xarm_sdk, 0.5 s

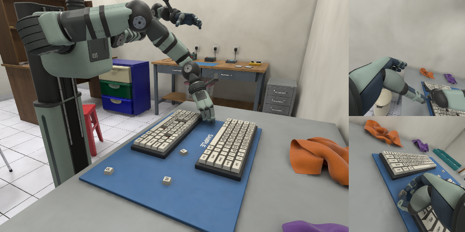R 593 -71 13, 32 9 -94, 28 -96 1, 5, tips 15 26 90, 15 49 92, 6 37 61, -8 34 53. L 446 223 343, 22 -88 -42, -98 -20 -9, 81, tips 13 10 103, 18 -89 104, 3 -89 105, -11 -90 102. Base. Camera 620 -776 311, -21 90 -37, 97 23 0
right.set_servo_cartesian([593.4, -71.4, 12.8, 179.6, -19.3, 16.2])
right.set_gripper_position(49)
right.move_thumb(14.6, 25.5, 90.4)
right.move_index(15.2, 48.8, 91.9)
right.move_middle(5.6, 36.7, 60.6)
right.move_ring(-8.4, 33.8, 53.5)
left.set_servo_cartesian([445.8, 223.2, 342.9, -167.3, -64.4, -89.9])
left.set_gripper_position(850)
left.move_thumb(12.6, 10.3, 103.3)
left.move_index(17.8, -89.0, 104.3)
left.move_middle(3.4, -89.5, 105.3)
left.move_ring(-10.6, -90.1, 102.1)
base.move(0.0, 0.0, 0.0)

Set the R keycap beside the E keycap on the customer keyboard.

right.set_servo_cartesian([585.3, -77.7, 48.7, 179.6, -19.3, 13.3])
right.set_gripper_position(28)
right.move_thumb(14.6, 26.4, 90.1)
right.move_index(15.4, 46.7, 91.0)
right.move_middle(5.5, 36.6, 60.9)
right.move_ring(-8.4, 33.8, 53.3)
left.set_servo_cartesian([445.9, 223.4, 342.9, -167.1, -64.3, -90.1])
